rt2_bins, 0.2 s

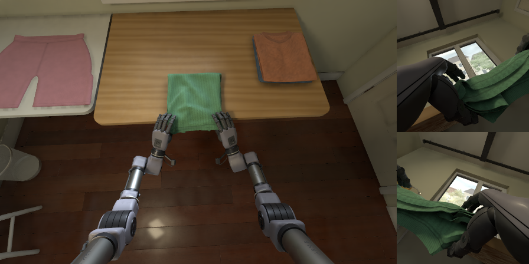R 559 -96 -10, 89 39 -22, 21 5 98, 82, tips 15 -2 125, 25 94 126, 5 96 125, -15 96 122, -38 93 107. L 559 107 -8, 90 -39 -22, -21 5 -98, 79, tips 15 0 125, 25 -93 126, 5 -95 126, -15 -96 122, -38 -94 107. Base. Camera 216 -2 749, 36 -1 -93, -4 -100 0

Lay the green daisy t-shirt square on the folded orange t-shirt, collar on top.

0 127 128 129 128 128 128 52 128 130 128 128 128 128 128 126 128 128 125 128 128 127 128 127 127 129 128 128 128 63 128 126 128 128 130 128 128 130 128 128 130 128 128 129 128 128 128 128
